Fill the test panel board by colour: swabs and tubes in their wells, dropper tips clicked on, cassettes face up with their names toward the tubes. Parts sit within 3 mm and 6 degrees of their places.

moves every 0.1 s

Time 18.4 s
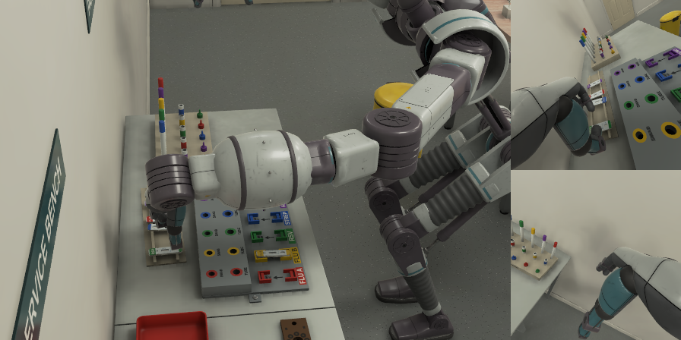C535 R481684725500600500400500490119t521486652i530630654m506630655e535668833 L456741539499600501532501405020t524470634i525414635m509446593e568688544

L485505502499514499500
L494502501499506499500
hold
hold
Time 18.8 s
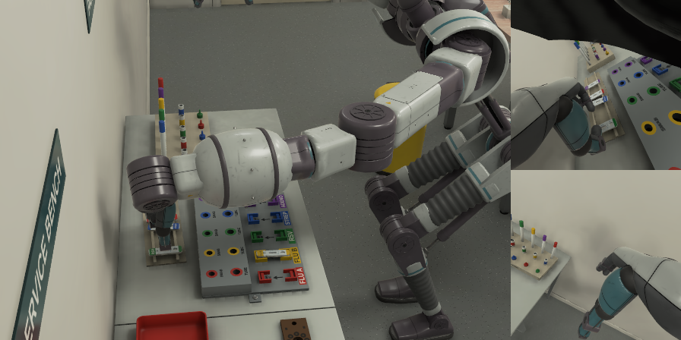C535 R481684725500600500400500490119t521486652i530630654m506630655e535669833 L454742539500600501523501403020t524470634i525414635m509446593e557689552

hold
hold
hold
L499501500
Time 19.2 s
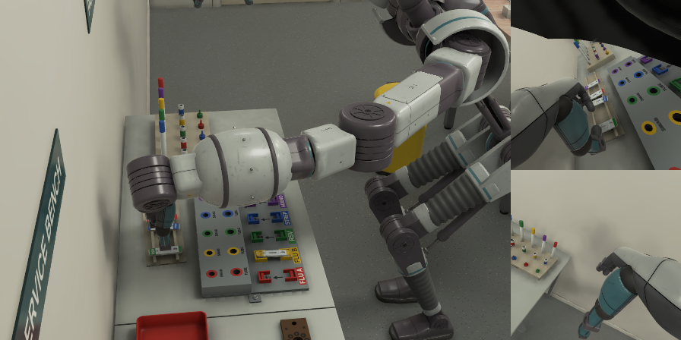C535 R481684725500600500400500490119t521486652i530630654m506630655e535669833 L453742539500600500523500403020t524470634i525414635m509446593e557689552

Le499495502
hold
L500499501
hold
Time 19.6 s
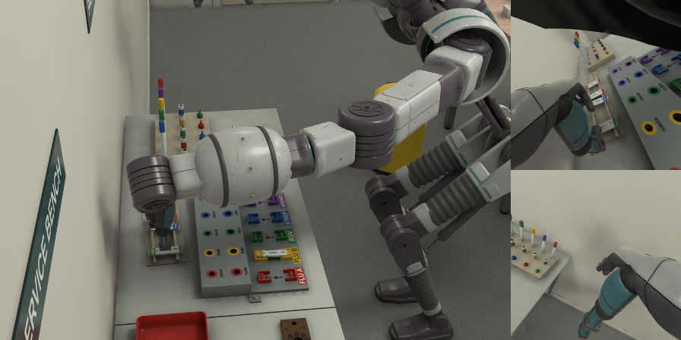C535 R481684725500600500400500490119t521486652i530630654m506630655e535668833 L453743539500600500523500403020t524470634i525414635m509446593e557687552

L500502500t500497500i500503500
L500510498t500495500i500505500
L500518497i500505500
L500522497i501505500
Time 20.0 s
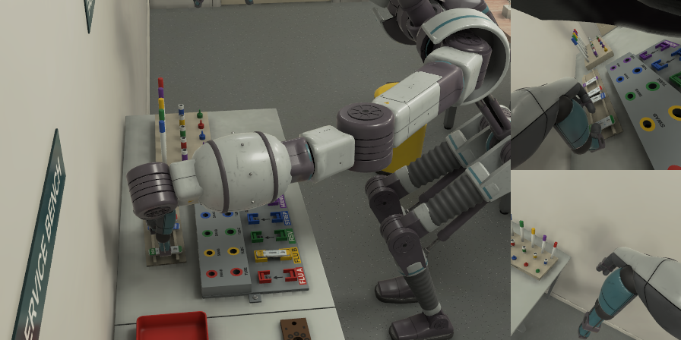C535 R481684725500600500400500490119t521486652i530630654m506630655e535668833 L453747539500600500523500403013t524466634i526419635m509446593e557689552

L500520498t500498500i501505500
L500513499i501505500
L500507500t500498500i500505500
Lt500497500i500505500
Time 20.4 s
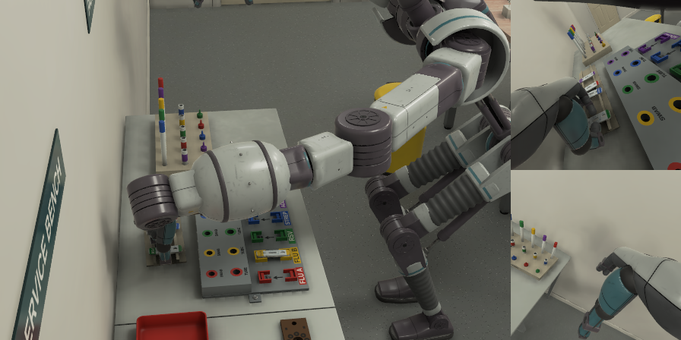C535 R481684725500600500400500490119t521486652i530630654m506630655e535668833 L453752538500600500523500403007t524463634i526425636m509446593e556692553

Lt500496500i500505500
Lt500501499i500501499
Lt500499498i500502498m500500499
Lt501497498i501504498m500501496
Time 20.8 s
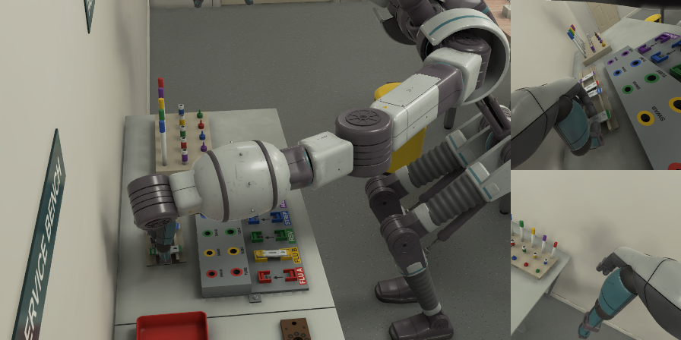C535 R481684725500600500400500490119t521486652i530630654m506630655e535668833 L453752538500600500523500403006t524463633i527427635m509446592e556692553

Li501503499
Lt501496499i501504499m500500496
Lt500495499m500500496
L500499500m500500496
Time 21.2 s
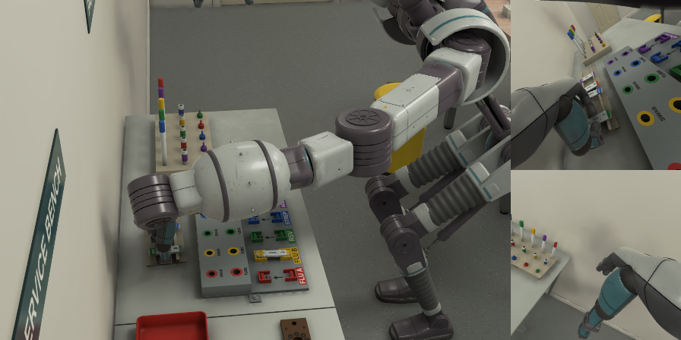C535 R481684725500600500400500490119t521486652i530630654m506630655e535668833 L453752538500600500524500403005t524462633i527427636m509446587e556692553

L500495500i500505498m500500496
L502486500
L507472502500501500500m500500496
L516463504
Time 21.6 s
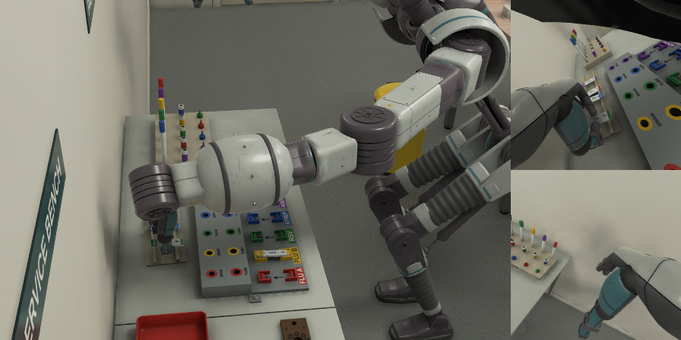C535 R481684725500600500400500490119t521486652i530630654m506630655e535668833 L455745539500600500523500403005t524462634i527427636m509446582e558690551

L531467508500501500500e541484473
L544477510500502500500m500499498e557488468
L552489512501502500500e561497468
L553495513502502500500e560501473
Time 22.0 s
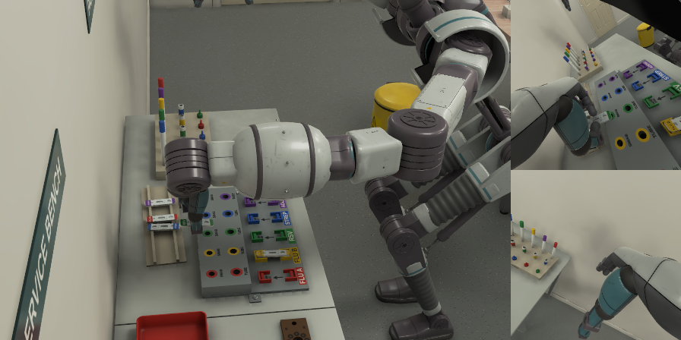C535 R481683725500600500400500490119t521486652i530630654m506630655e535669833 L473736543500600499521499402006t524462634i527427636m509445579e579685539

L554501513502502500500m500499499e559503477
L554501514502503500500
L554503514
L552508513501502499500
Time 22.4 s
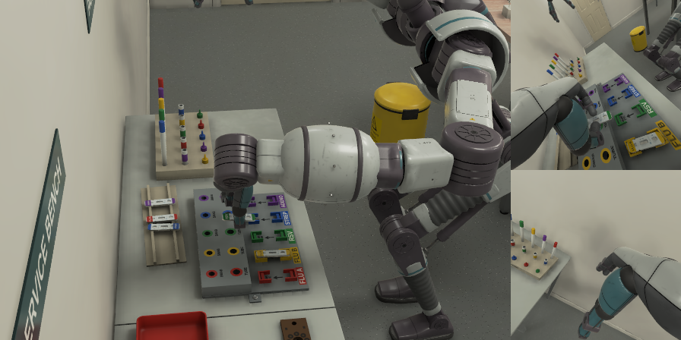C535 R481684725500600500400500490119t521486652i530630654m506630655e535669833 L495737548499600500518500402006t524462634i527427636m509445579e603687530

L547519511501502499500
L538527509
L522529505
L509523502501501499500
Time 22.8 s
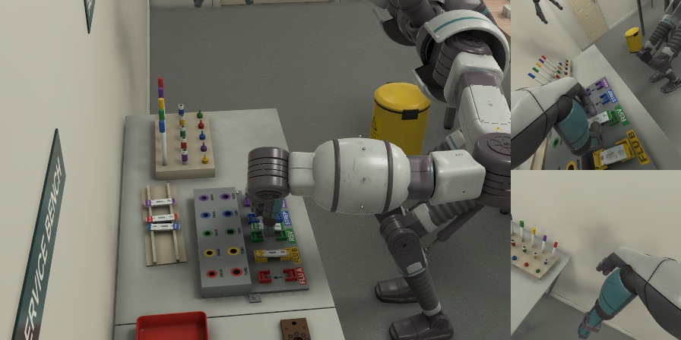C535 R481683725500600500400500490119t521486652i530630654m506630655e535669833 L508746551499600500516500401006t524462634i527427636m509445579e618692527

L502513501
hold
L500500500
hold
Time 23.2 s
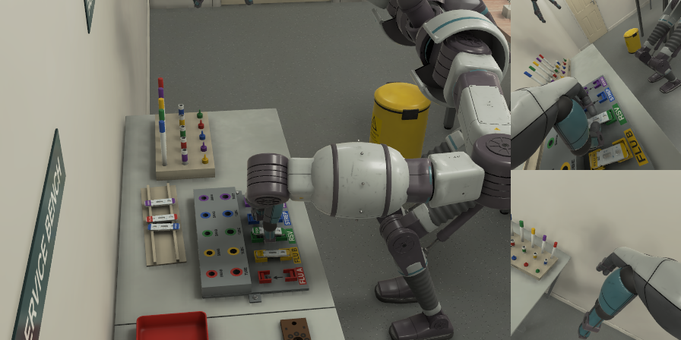C535 R481684725500600500400500490119t521486652i530630654m506630655e535669833 L509748551500600500515500401006t524462634i527427636m509445579e618692527

hold
L499501501500500496500
L498502502499499493500
L498503502e489494500
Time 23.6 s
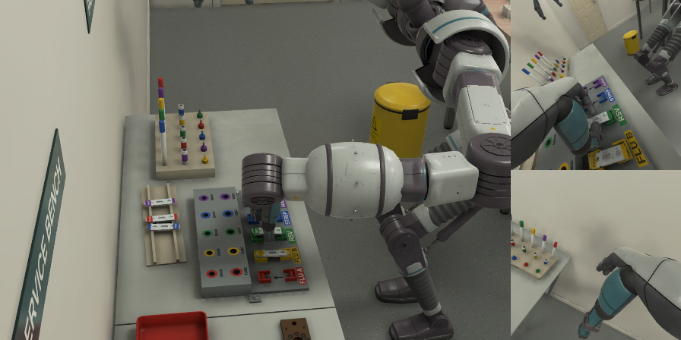C535 R481684725500600500400500490119t521486652i530630654m506630655e535669833 L508749551506600500516499401006t524462634i527427636m509445579e616692528

L499503501499500498500e495496501
L500502500
L501504500500500499500
L500504500
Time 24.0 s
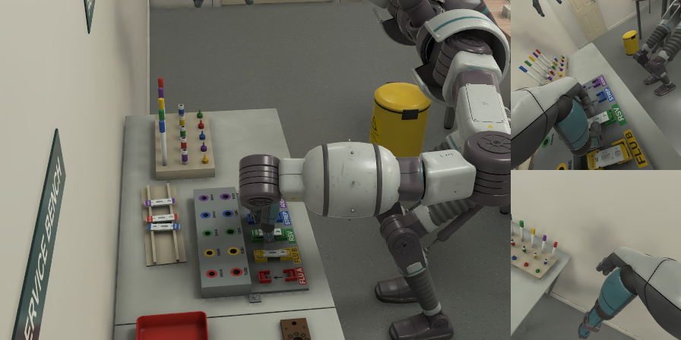C535 R481684725500600500400500490119t521486652i530630654m506630655e535669833 L508750552507600499516498401006t524462634i527427636m509445579e614691528

L500504500
hold
L502502499
L502502498
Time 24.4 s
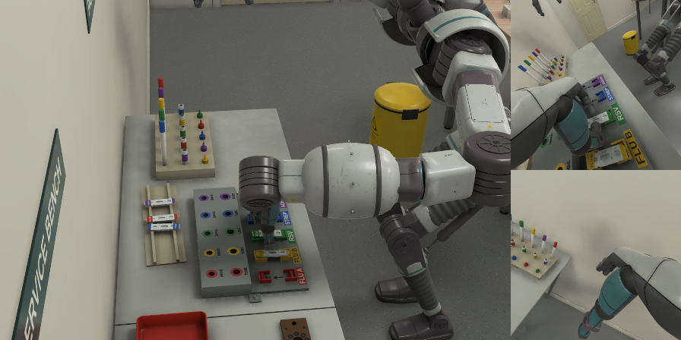C535 R481684725500600500400500490119t521486652i530630654m506630655e535669833 L509751551507600499516498401006t524463634i527427636m509445579e614691528

L502502498
hold
L499500500
hold
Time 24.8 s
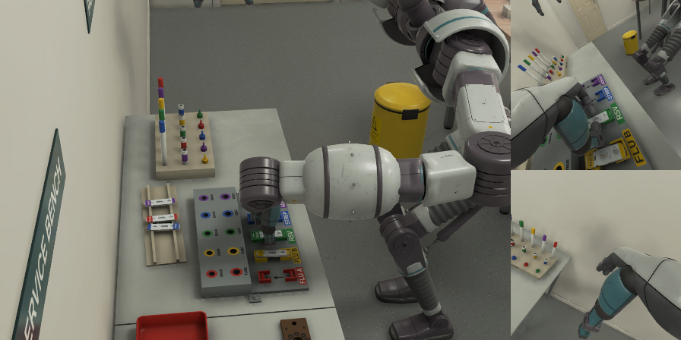C535 R481684725500600500400500490119t521486652i530630654m506630655e535669833 L509751551507600499516498401006t524462634i527427636m509445579e615692528

hold
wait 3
L501500500
hold
hold
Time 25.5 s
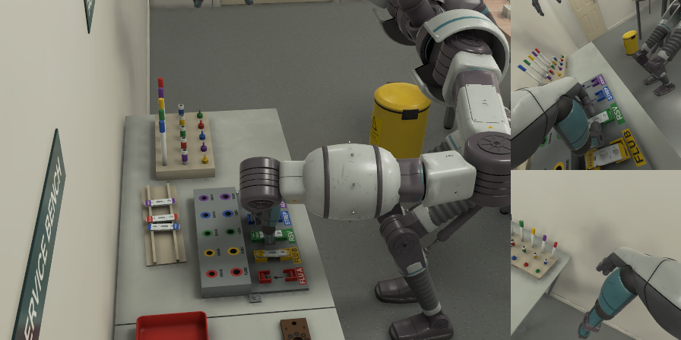C535 R481684725500600500400500490119t521486652i530630654m506630655e535669833 L509751551507600499516498401006t524462634i527427636m509445579e615692528

hold
Lt500498499i500502499
Lt500499500i500501500
L500499500t500501500i500499500
hold
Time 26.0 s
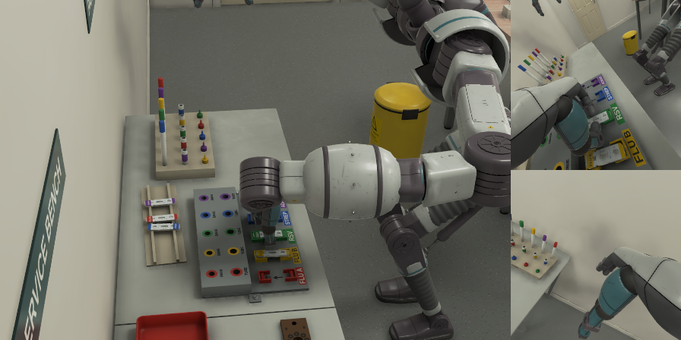C535 R481684725500600500400500490119t521486652i530630654m506630655e535669833 L509751551507600499516498401007t524463634i527427636m509445579e615692528

Lt500502500i500498500
Lt500504500i499493500m500501506
Lt500506500i499491500m500502509
Lt500503499i499493499m500502509
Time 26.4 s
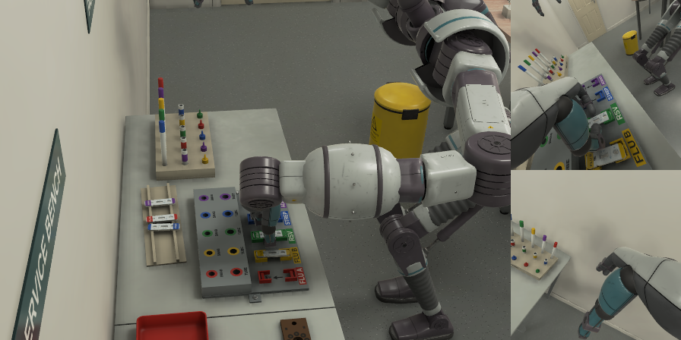C535 R481684725500600500400500490119t521486652i530630654m506630655e535669833 L509751551507600499516498401015t524468634i526419636m509446586e615691528

Lm500500507
Lt500498500m500499505
hold
hold
L500498500m500500501
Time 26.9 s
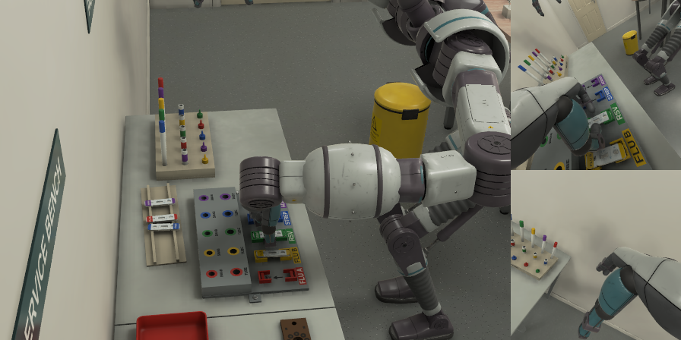C535 R481684725500600500400500490119t521486652i530630654m506630655e535669833 L509751551507600499516498401015t524466633i526417635m509446592e615691528

L500495500
L500491499
L500486499500500501500
L502482488500500502500
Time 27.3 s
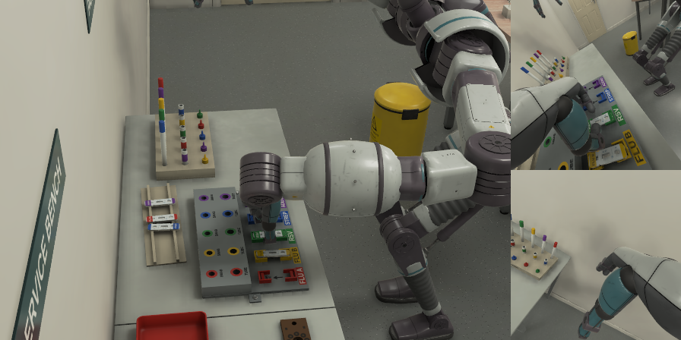C535 R481684725500600500400500490119t521486652i530630654m506630655e535669833 L509748551507600499516498401014t524466633i526417635m509446593e615691528

L504480470500501504500
L506485461501502505500
L505492464501502504500
L503499476500501502500
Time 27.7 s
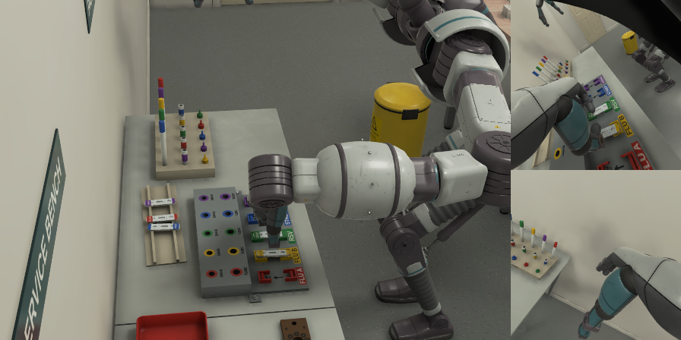C535 R481684725500600500400500490119t521486652i530630654m506630655e535669833 L510741538500600501514500401014t524466633i526417635m509446593e618691528

L501500489
hold
hold
hold
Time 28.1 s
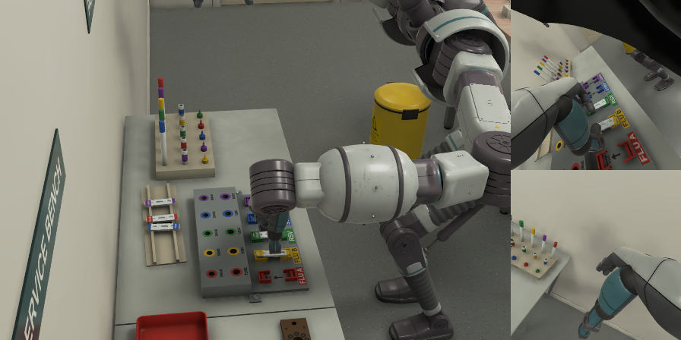C535 R481684725500600500400500490119t521486652i530630654m506630655e535669833 L510741535500600500514500401014t524466633i526417635m509446593e618691528

L500510500500499500500
L499519500
L500524500500499500500
L500521500
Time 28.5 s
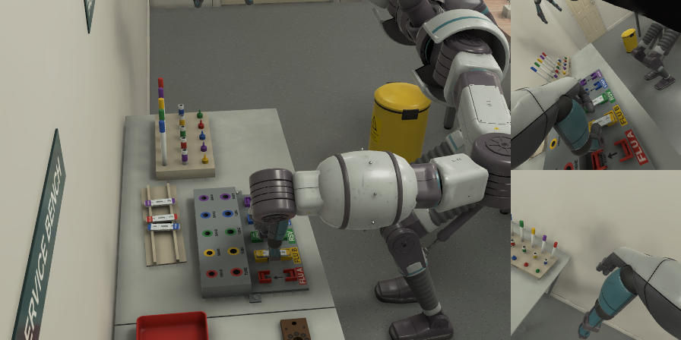C535 R481684725500600500400500490119t521486652i530630654m506630655e535669833 L510747535500600500515500401014t524466633i526417635m509446593e618692528

L501514500
L500507500
hold
L500501501
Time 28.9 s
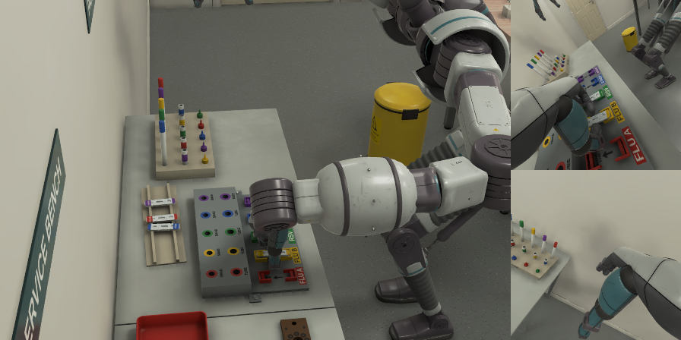C535 R481684725500600500400500490119t521486652i530630654m506630655e535669833 L510751535500600500515500401014t524466633i526417635m509446593e618693527

hold
L500500500
Lt500499500i500501500
Lt500496500i500505500
hold
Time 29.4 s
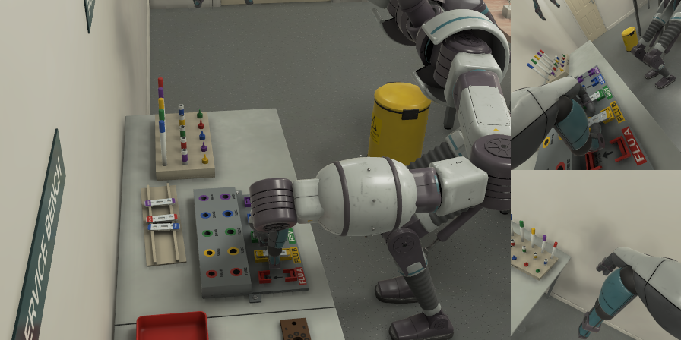C535 R481684725500600500400500490119t521486652i530630654m506630655e535669833 L510751535500600500515500401012t524465633i526419635m509446593e618693527

Lt500497500i500505500
Lt500498500i500505500
Li500505500
Lt500498500i501505500
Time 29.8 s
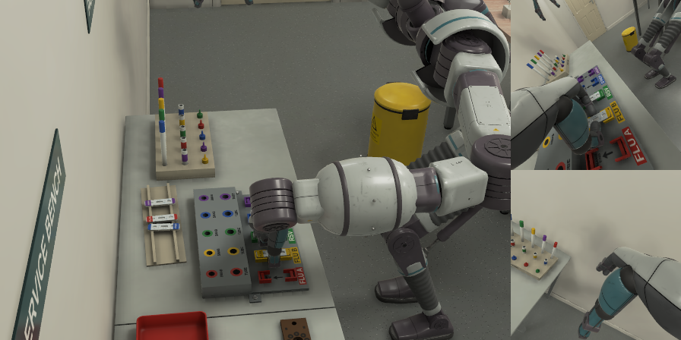C535 R481684725500600500400500490119t521486652i530630654m506630655e535669833 L510751535500600500515500401006t524462634i527425635m509446593e618693527

Lt500501500i500501500
Lt500499499i500501499m500500499
Lt500497498i500503498m500500496
hold
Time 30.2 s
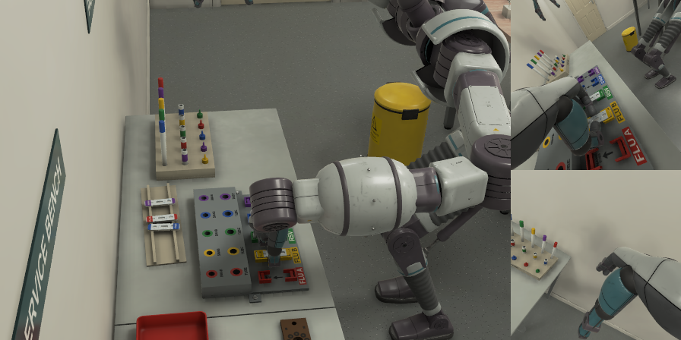C535 R481684725500600500400500490119t521486652i530630654m506630655e535669833 L510751535500600500515500401005t524462633i527426635m509446590e618693527

Lt501495498i501504498m500500496
Lm500500496
Lm500500496
Lm500500496
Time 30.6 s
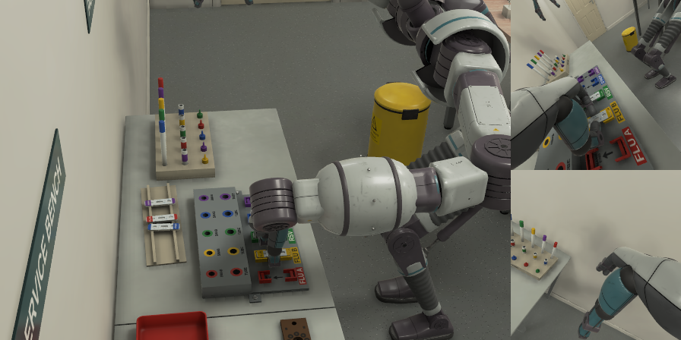C535 R481684725500600500400500490119t521486652i530630654m506630655e535669833 L510751535500600500515500401005t524462633i527426635m509446585e618693527

hold
L500497500m500500496
L500494500e501495499
L500492500503500500500m500499497
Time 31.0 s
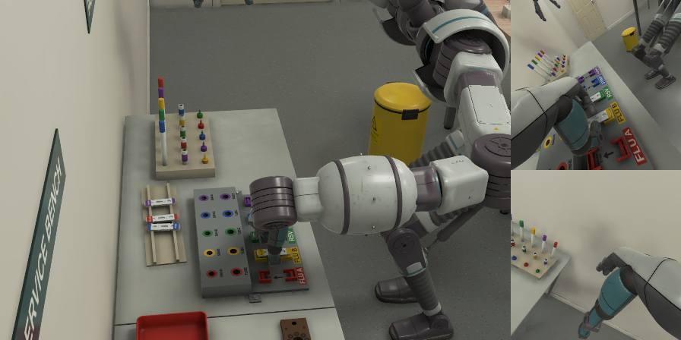C535 R481684725500600500400500490119t521486652i530630654m506630655e535668833 L510750535500600500515500401005t524462633i527426635m509446581e618692527

L500492500506501501500
L500496499507501501500
L499499499507501501500
hold
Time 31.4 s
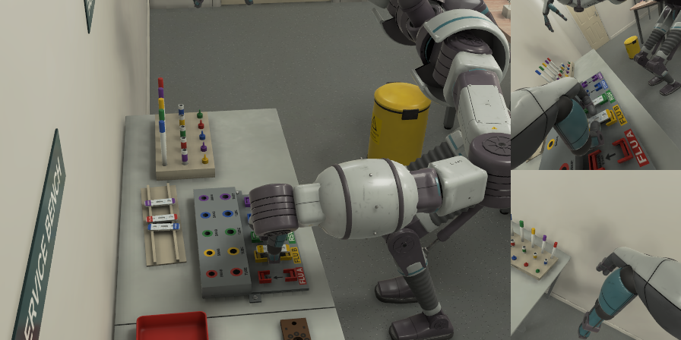C535 R481684725500600500400500490119t521486652i530630654m506630655e535668833 L510748535499599510514510401006t524462633i527426635m509445580e617692528

hold
hold
L500501501497500499500
L499503502495500498500
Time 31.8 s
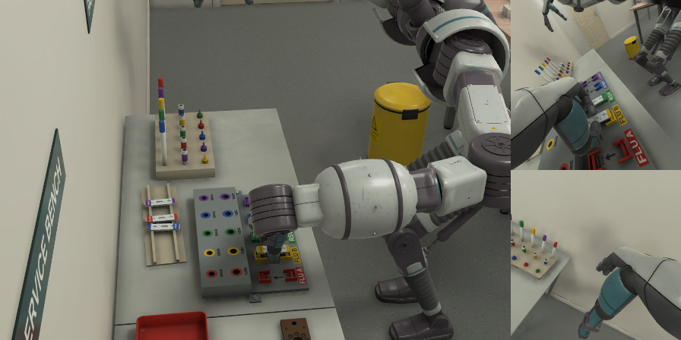C535 R481684725500600500400500490119t521486652i530630654m506630655e535668833 L510749536499600508514508401006t524462633i527426635m509445580e617692528

L499504502496500498500
L499504501
L500504500
L500505500
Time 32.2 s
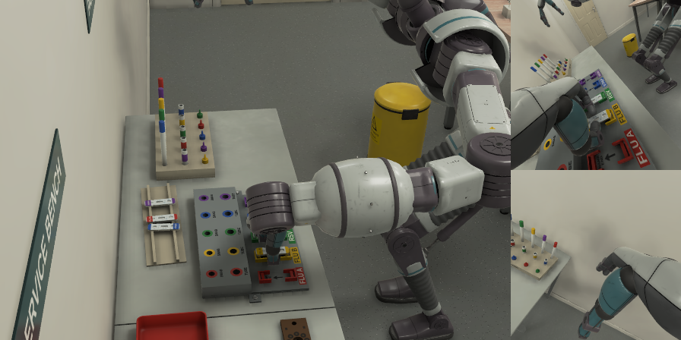C535 R481684725500600500400500490119t521486652i530630654m506630655e535668833 L510750536501600505514505401006t524462633i527426635m509445580e616692528

L500504500
L500503500
L500503499
L501502499
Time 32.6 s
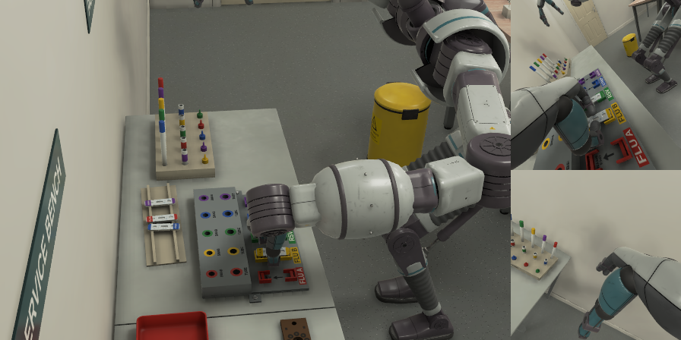C535 R481684725500600500400500490119t521486652i530630654m506630655e535668833 L510751536501600505514505401005t525461633i527427634m509445580e616692528

L502502498
hold
hold
L500501500
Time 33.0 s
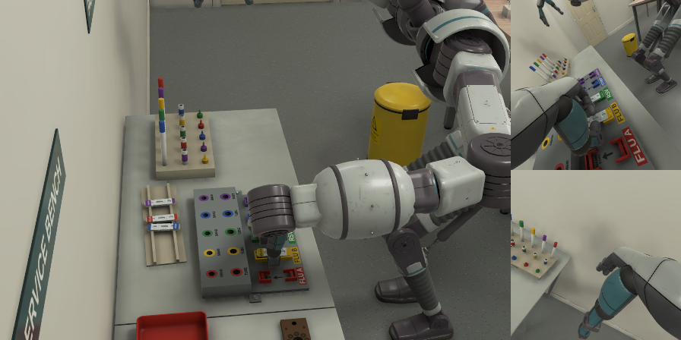C535 R481684725500600500400500490119t521486652i530630654m506630655e535668833 L510751535501600505514505401005t524461633i527427634m509445580e616692528

L499501500
hold
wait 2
L500502499
L500502498
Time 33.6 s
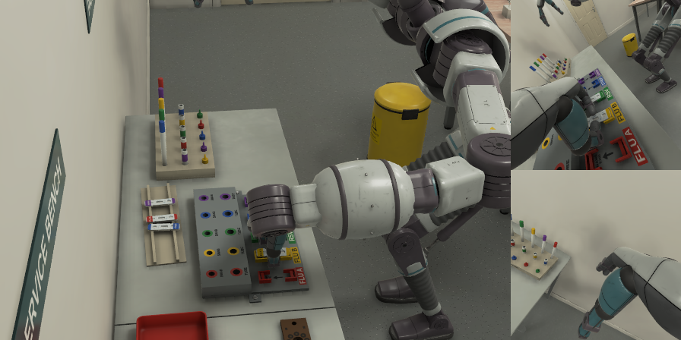C535 R481684725500600500400500490119t521486652i530630654m506630655e535668833 L510751535501600505514505401005t524461633i527427634m509445580e616692528

hold
L500502498
L500501498
hold
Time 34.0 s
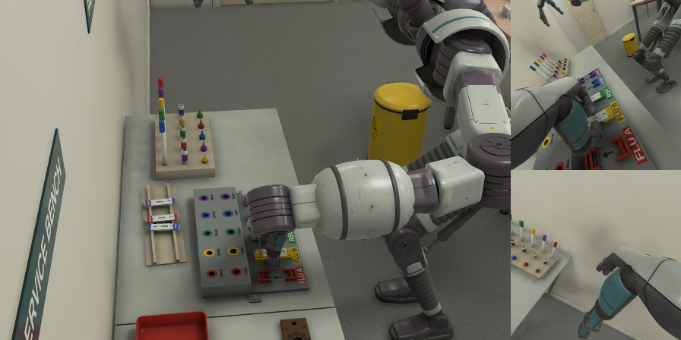C535 R481684725500600500400500490119t521486652i530630654m506630655e535668833 L510751535501600505514505401005t525461633i527426635m509445580e616692528

hold
hold
L500500500
L500499500
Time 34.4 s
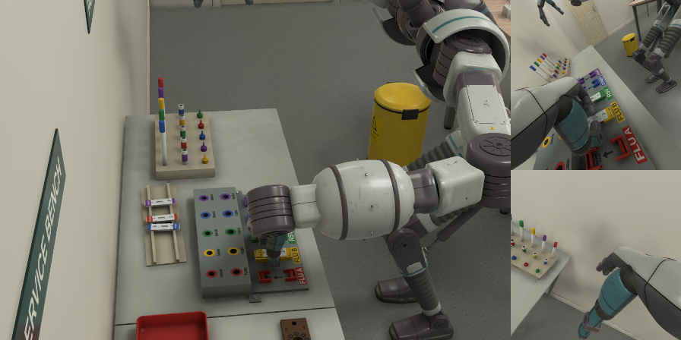C535 R481684725500600500400500490119t521486652i530630654m506630655e535668833 L510751535501600505514505401005t525461633i527426635m509445580e616692528

L500499499
hold
L501501499
hold
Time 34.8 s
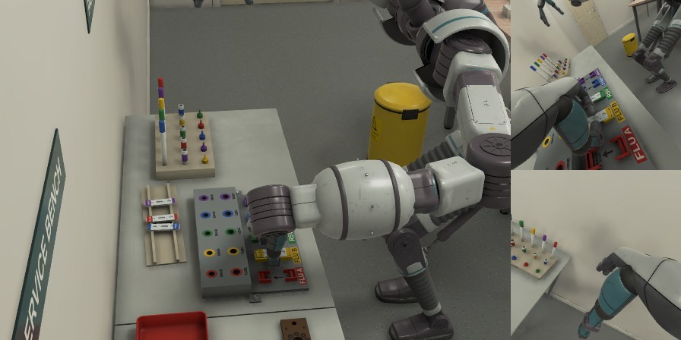C535 R481684725500600500400500490119t521486652i530630654m506630655e535668833 L510751535501600505514505401005t525461633i527426635m509445580e616692528

L500501499
hold
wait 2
Lt500498500i500502500
Lt500501500i500501500
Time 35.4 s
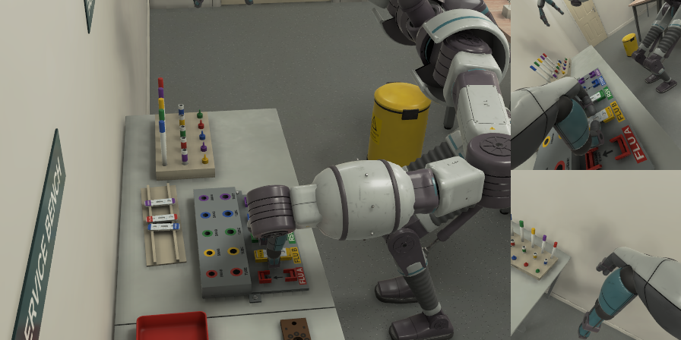C535 R481684725500600500400500490119t521486652i530630654m506630655e535668833 L510751535501600505514505401005t525461633i527426635m509445580e616692528

Li500499500
hold
Lt500502500i500499500
Li500499499
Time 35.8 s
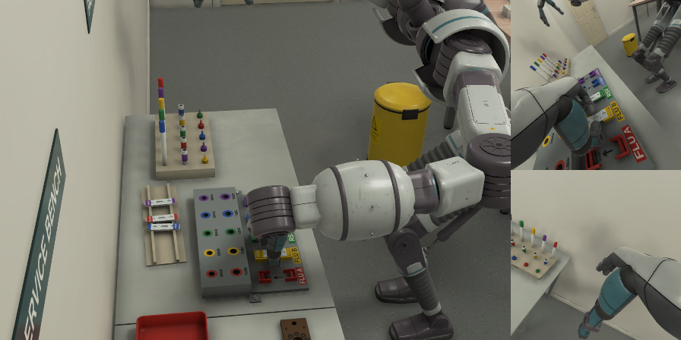C535 R481684725500600500400500490119t521486652i530630654m506630655e535668833 L510751535501600505514505401007t525462633i527424635m509445580e616692528

Lt500505500i499495499m500500501
Lt500508501i499489499m500501506
Li499490500m500500507
Lt499504500m500500508
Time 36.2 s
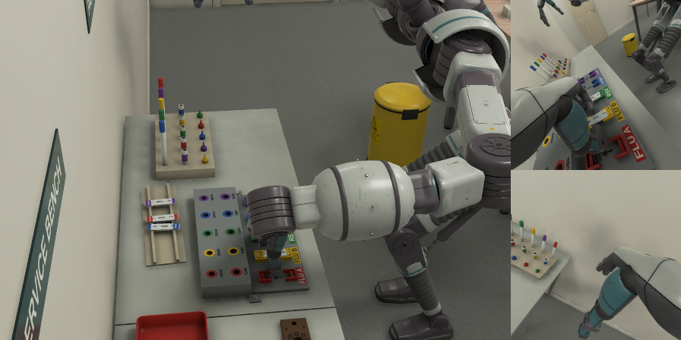C535 R481684725500600500400500490119t521486652i530630654m506630655e535668833 L510751534501600505514505401020t525470634i526414634m509445586e616692528

Li499499501m500500507
hold
Lm500500503
L500499500
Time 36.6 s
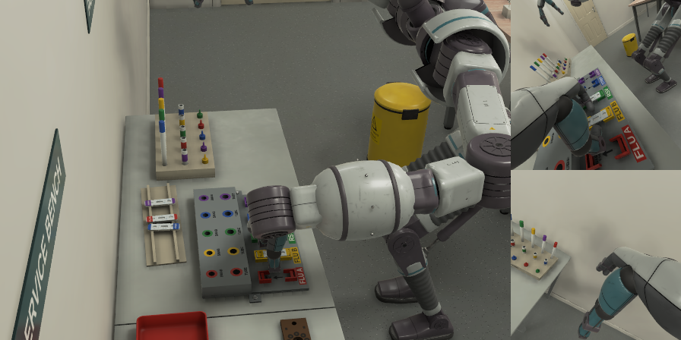C535 R481684725500600500400500490119t521486652i530630654m506630655e535668833 L510751535501600505514505401021t524470633i525413635m509446592e616692528

L500497500
L500495500
L500490501
L499484501
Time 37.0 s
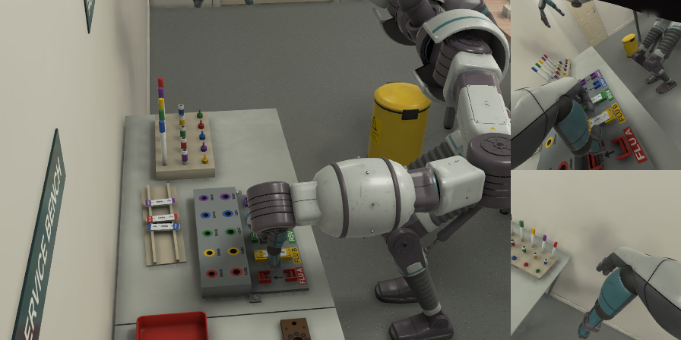C535 R481684725500600500400500490119t521486652i530630654m506630655e535668833 L510748535501600505514505401021t524470633i525413635m509446592e616692528

L490478507499499500500
L474474518
L461478528499499500500e467489504
L454488532499498500500
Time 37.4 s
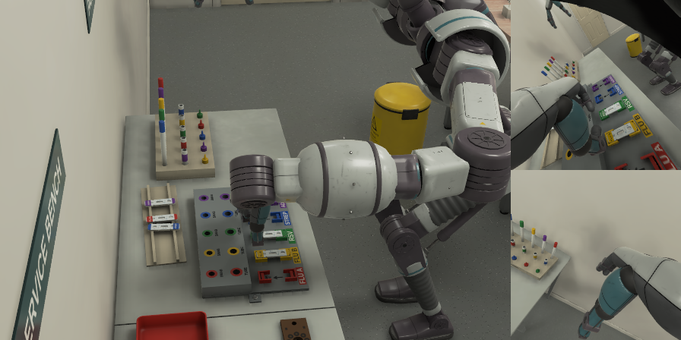C535 R481684725500600500400500490119t521486652i530630654m506630655e535668833 L499739543501600504515504401021t524470633i525413635m509446592e609690529

L451495533499497500500
L451499534499497500500
L451500534498497501500e458494512
L452501534498497501500e458492514
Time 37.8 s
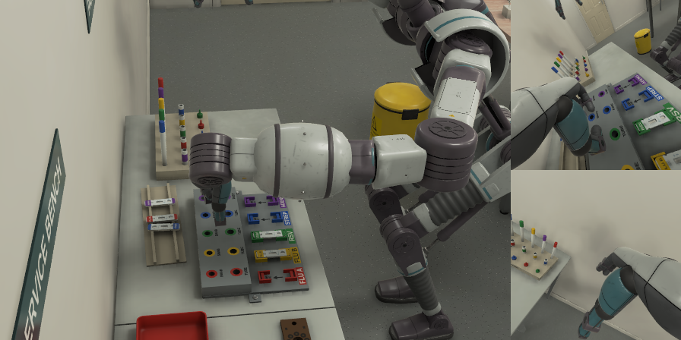C535 R481684725500600500400500490119t521486652i530630654m506630655e535668833 L479739557501600502519502402021t524470633i525413635m509446592e591687534

L452501534499497501500e458493516
L452503535499497501500
L451505534498497501500
L451506533
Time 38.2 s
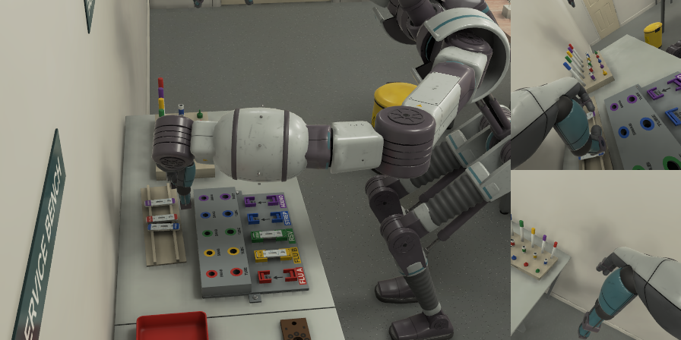C535 R481684725500600500400500490119t521486652i530630654m506630655e535668833 L460740571501600501523500403021t524470633i525413635m509446592e573685542

L456508530499498501500e460499523
L466509524
L478506515
hold
